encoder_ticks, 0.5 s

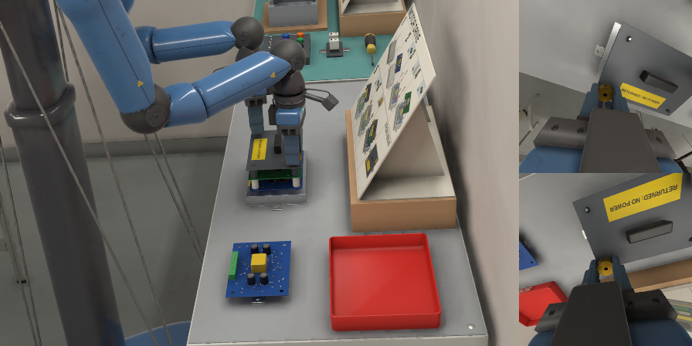R joints -38 8 90 0 -98 -138, 399 36 110, -1 0 -100, 7 100 0, 27. L joints -9 -21 119 0 -98 22, 303 183 111, 0 0 -100, 24 -97 0, 27. Torso joints 816. Base. Camera 568 -1592 987, -13 86 -49, 99 10 -9
1615,2141,3070,2052,930,477,27,1950,1812,3399,2046,932,2301,27,816,0,0,2048

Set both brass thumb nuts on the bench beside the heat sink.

1614,2141,3088,2050,912,480,0,1952,1813,3415,2046,916,2299,0,816,0,0,2048
